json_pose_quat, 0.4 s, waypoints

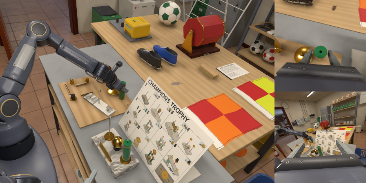R 284 -343 358, 75 66 -7, 65 -75 -12, 110. L 632 260 85, 63 12 -76, 19 -98 0, 54. Base. Camera 155 -562 876, 44 62 -65, 86 -50 10
{"right": {"position": [0.284, -0.343, 0.358], "rotation": [0.281, -0.699, -0.216, -0.621], "gripper": 0.110}, "left": {"position": [0.632, 0.260, 0.085], "rotation": [0.033, -0.935, -0.089, -0.341], "gripper": 0.054}, "base": [0.000, 0.000, 0.000]}

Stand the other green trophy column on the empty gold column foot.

{"left": {"position": [0.633, 0.260, 0.083], "rotation": [0.033, -0.935, -0.089, -0.342], "gripper": 0.012}}
